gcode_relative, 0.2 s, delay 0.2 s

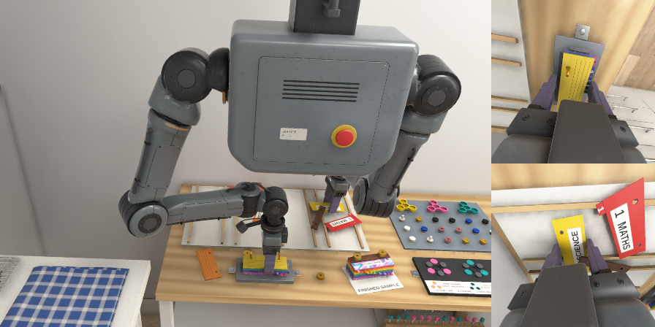R 462 -204 788, 0 10 -100, -99 -14 -1, 49. L 138 37 811, 0 0 -100, -100 0 0, 62. Base. Camera -809 143 1692, 86 -2 -51, 0 -100 5

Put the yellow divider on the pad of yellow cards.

T1 G91 G1 X13.1 Y1.4 Z0.9 A0.0 B0.0 C0.0 S43.3
T2 G91 G1 X-0.1 Y0.0 Z9.2
